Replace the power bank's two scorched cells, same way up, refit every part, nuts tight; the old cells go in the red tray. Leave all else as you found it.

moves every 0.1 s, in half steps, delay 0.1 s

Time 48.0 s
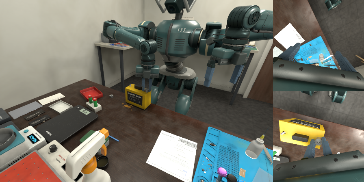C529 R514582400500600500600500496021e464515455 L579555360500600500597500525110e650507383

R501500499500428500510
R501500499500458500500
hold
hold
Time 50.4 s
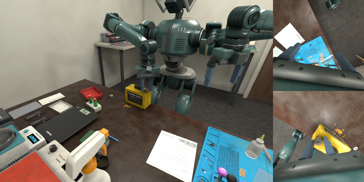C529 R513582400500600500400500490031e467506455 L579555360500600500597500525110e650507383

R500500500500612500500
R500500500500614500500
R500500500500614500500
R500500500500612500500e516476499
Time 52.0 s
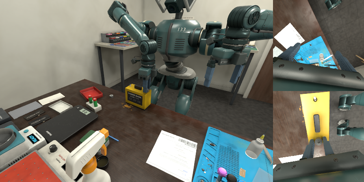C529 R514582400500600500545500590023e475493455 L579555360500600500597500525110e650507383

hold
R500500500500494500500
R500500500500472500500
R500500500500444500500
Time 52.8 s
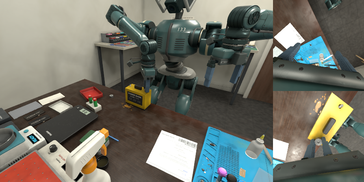C529 R514582400500600500477500597021e472497455 L579555360500600500597500525110e650507383

R500500500500386500500
R500500500501388499500
R500500500501388499500
R500500500500388500500
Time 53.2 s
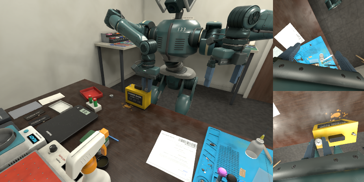C529 R514582400500600500412500547021e469501455 L579555360500600500597500525110e650507383

R500500500500386500500
R500500500500386500500
R500500500500388500500e494514500
R500500500500388500500
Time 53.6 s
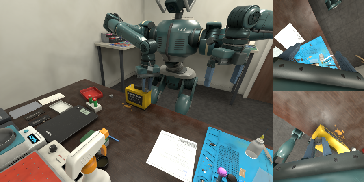C529 R514582400500600500406500465021e466506455 L579555360500600500597500525110e650507383

R500500500500386500500
R500500500500386500500
R500500500500388500500
R500500500500388500500e497510500
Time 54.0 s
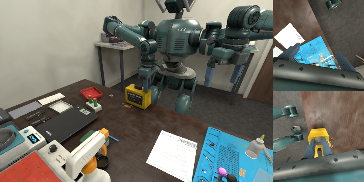C529 R514582400500600500464500407021e465509455 L579555360500600500597500525110e650507383

R500500500500386500500
R500500500500386500500
R500500500500386500500
R500500500501386501500
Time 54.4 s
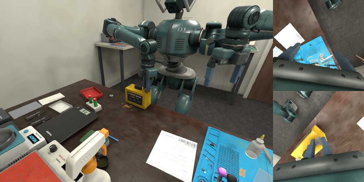C529 R514582400500600500545499411021e464512455 L579555360500600500597500525110e650507383

R499500499501388501500e501504499
R500500500500388500500
R500500500500386500500
R500500500501388501500
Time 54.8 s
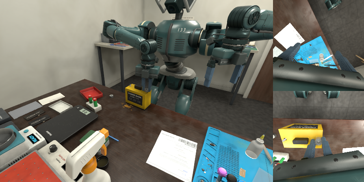C529 R514582400500600499597500475021e464514456 L579555360500600500597500525110e650507383

R501500499500404500500
R501500499500428500510
R501500499500460500500
R500500500500486500500
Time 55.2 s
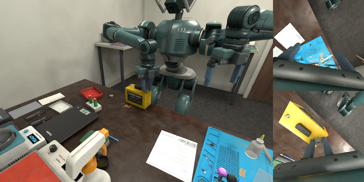C529 R514582400500600500593500537029e463516455 L579555360500600500597500525110e650507383

hold
R500500500500504500500
R500500500500528500500
R500500500500556500500e503492497
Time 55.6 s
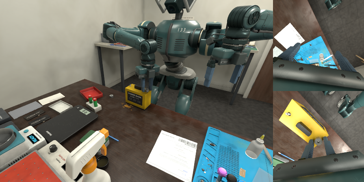C529 R514582400500600500593500536031e463517455 L579555360500600500597500525110e650507383

R500500500500584500500
R500500500500604500500
R500502500500612500500e504490499
R500500500500614500500
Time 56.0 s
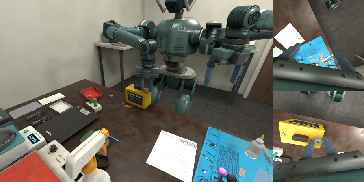C529 R514582400500600500596500471031e463515455 L579555360500600500597500525110e650506383

R500498500500612500500
R500500500500612500500e503488500
R500500500500614500500
R500500500500614500500
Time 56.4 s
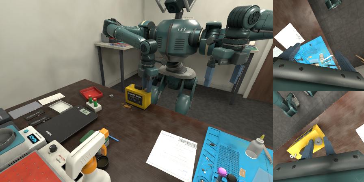C529 R514582400500600500542500409031e464513455 L579555360500600500597500525110e650507383

R500500500500614500500e504482502
R500500500500612500500
R500498500499614501500
R499500501500612500500
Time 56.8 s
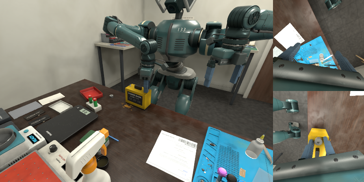C529 R514582400500600500460500408031e465509455 L579555360500600500597500525110e650507383

R500500500500612500500
R500500500500612500500
R500500500499614501500e508478500
R500500500499612501500
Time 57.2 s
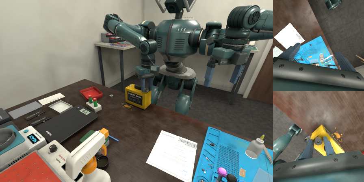C529 R514582400500600500405500469031e466507455 L579555360500600500597500525110e650507383

R500500500500612500500
R500500500500614500500
R500500500500612500500e513476499
R500500500500612500500
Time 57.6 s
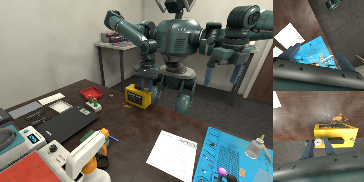C529 R514582400500600500413500550031e468503455 L579555360500600500597500525110e650507383

R500500500500614500500
R500500500500612500500
R500500500500614500500
R500500500500610500500
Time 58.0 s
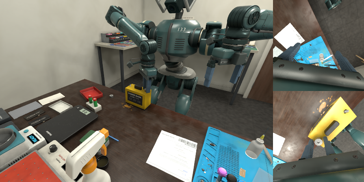C529 R514582400500600500480500598031e471498455 L579555360500600500597500525110e650507383

R500500500500594500500
R500498500500572500500
R500500500500542500500
hold
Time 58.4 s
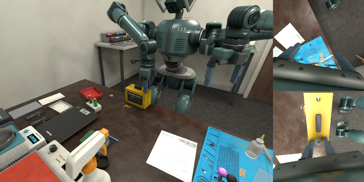C529 R514582400501600500542500591031e474494455 L579555360500600500597500525110e650507383

hold
hold
R500500500500500500479
hold
hold
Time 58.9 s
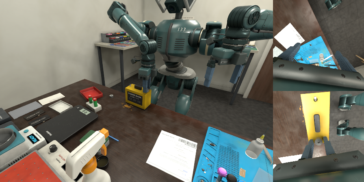C529 R514582400500600500544500590029e474493455 L579555360500600500597500525110e650507383

hold
hold
hold
R500500500500484500500
R500500500500456500500
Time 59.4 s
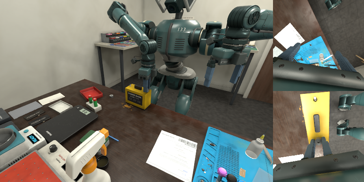C529 R514582400500600500544500590021e474493455 L579555360500600500597500525110e650507383

R500500500500426500500
R500500500500402500500
R500500500500388500500
R500500500500382500500e487518501
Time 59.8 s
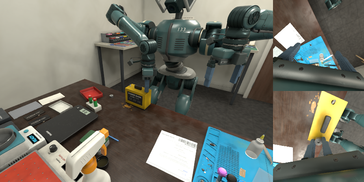C529 R514582400500600500495500600021e472497455 L579555360500600500597500525110e650507383

R500500500500382500500
R500500500500382500500
R500500500500382500500
R500500500500382500500
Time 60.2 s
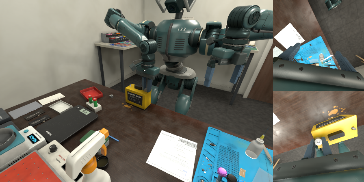C529 R514582400500600500420500560021e469501455 L579555360500600500597500525110e650507383

R500500500500384500500
R500500500500384500500
R500500500500382500500
R500500500500382500500e496510501
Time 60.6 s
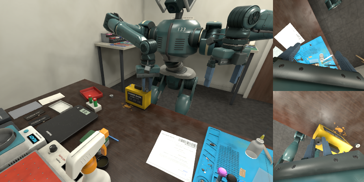C529 R514582400500600500403500477021e466506455 L579555360500600500597500525110e650507383

R500500500500382500500
R500500500500382500500
R500500500500382500500
R500500500500382500500
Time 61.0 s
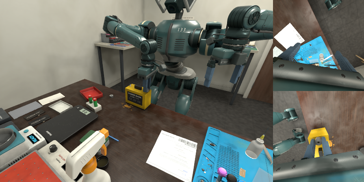C529 R514582400500600500456500410021e465509455 L579555360500600500597500525110e650507383

R500500500500382500500
R500500500500382500500e499508499
R500500500500384500500
R500500500500382500500
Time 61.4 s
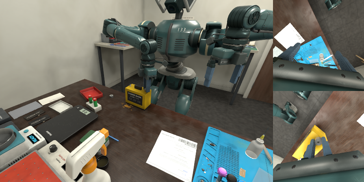C529 R514582400500600500540500408021e464512455 L579555360500600500597500525110e650507383

R500500500500382500500
R500500500500382500500
R500500500500392500500
R500500500500412500500
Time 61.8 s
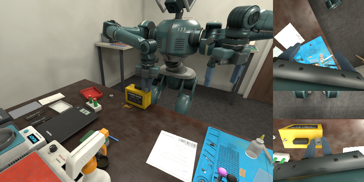C529 R514582400500600500596499473021e463515455 L579555360500600500597500525110e650507383

R500498500501442501500
R500494500501474501500
hold
hold
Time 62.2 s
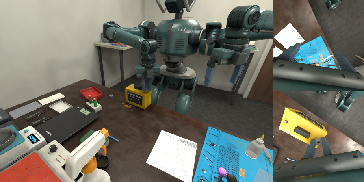C529 R514582400500600500598500518021e463516455 L579555360500600500597500525110e650507383

hold
R500482497499506499500e503484500
R497464494499518499500
R492466486500552500500
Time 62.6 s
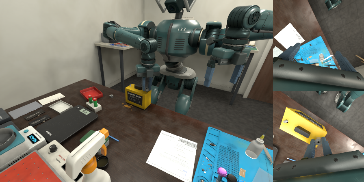C529 R514580400500600500599500517021e463515455 L579555360500600500597500525110e650507383

R488482479500584500500
R485496470500600500500
R484504469500604500500
R482512464500606500500
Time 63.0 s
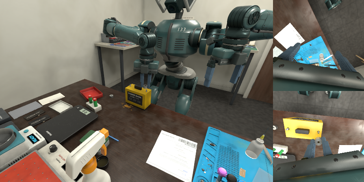C529 R511575396500600500593500463021e465512455 L579555360500600500597500525110e650507383

R481518463499606501500e519498485
R480524459499606501500
R478526457499608501500
R480532461500608500500
